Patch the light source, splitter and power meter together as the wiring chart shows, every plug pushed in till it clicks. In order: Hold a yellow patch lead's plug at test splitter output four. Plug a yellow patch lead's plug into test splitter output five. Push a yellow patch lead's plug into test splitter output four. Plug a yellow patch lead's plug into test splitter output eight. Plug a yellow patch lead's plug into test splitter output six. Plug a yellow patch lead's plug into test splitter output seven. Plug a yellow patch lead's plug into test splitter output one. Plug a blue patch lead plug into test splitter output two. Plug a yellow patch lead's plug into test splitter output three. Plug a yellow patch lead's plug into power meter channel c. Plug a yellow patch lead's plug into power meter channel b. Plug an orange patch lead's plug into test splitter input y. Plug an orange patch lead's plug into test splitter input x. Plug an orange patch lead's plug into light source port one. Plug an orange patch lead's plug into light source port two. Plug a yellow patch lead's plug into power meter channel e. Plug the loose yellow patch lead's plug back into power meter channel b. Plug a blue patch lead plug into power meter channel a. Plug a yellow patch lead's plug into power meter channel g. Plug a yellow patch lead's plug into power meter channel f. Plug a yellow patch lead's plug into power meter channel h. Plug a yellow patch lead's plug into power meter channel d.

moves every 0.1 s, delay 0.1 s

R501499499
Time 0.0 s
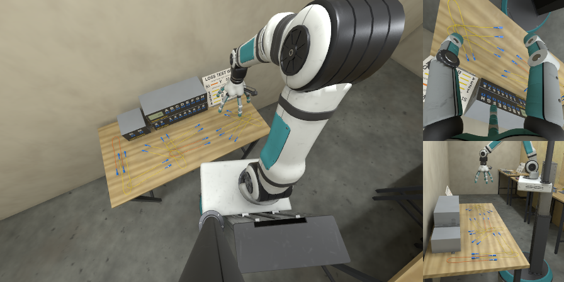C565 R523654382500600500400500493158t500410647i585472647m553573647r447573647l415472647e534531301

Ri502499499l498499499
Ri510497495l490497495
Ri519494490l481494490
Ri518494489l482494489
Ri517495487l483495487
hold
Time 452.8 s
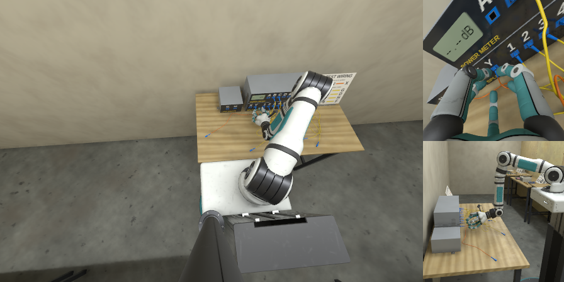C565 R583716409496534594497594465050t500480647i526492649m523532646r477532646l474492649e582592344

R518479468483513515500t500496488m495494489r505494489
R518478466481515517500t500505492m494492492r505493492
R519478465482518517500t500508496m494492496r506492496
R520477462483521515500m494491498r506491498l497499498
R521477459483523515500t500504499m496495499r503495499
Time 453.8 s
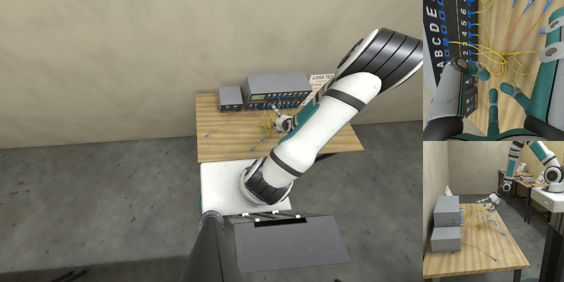C565 R608695372518582554422546457027t500477633i613463629m512516633r488517633l387464629e575546314

R541497487489527508500t500501500i500501500m500499500r501499500l501500500
R537500491491524505500t500501500m500499500r500499500
R532502494492520504500t500503499i498501502m499498499r501498499l501500501
R530504496493519504500t500501500i500499500m500501500r500500501l497499497
R533512502491522504500t500501501r500501501
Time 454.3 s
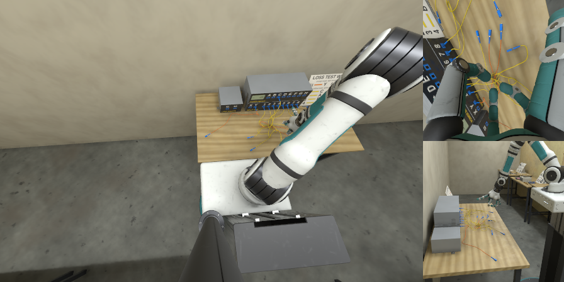C565 R625695366526592531406531486023t500479632i612464630m511515632r489515632l391465633e577547313

R534523510489525505500m501501501
R531532518488527503500l497499497
R526538522488527501500
R523539523489527499500
R521538522490526498500
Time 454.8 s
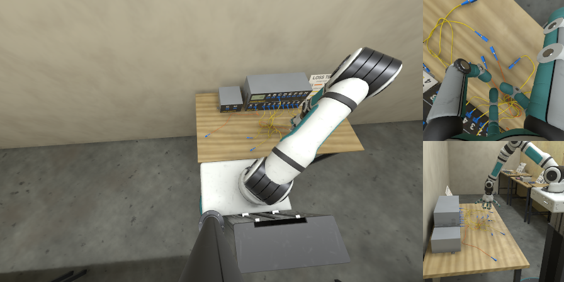C565 R641709371526597500407525526024t500480633i612463629m512516633r489516633l389464631e586565326

R517532518495517497500
R513525513
R508513507501500498500
hold
R499499500
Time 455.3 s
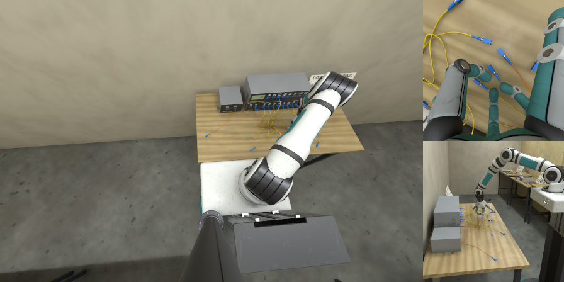C565 R650725378526595484417530546024t500480633i612463629m512516633r489516633l389464631e591588336

hold
hold
hold
R500508499500499500500
R500516499
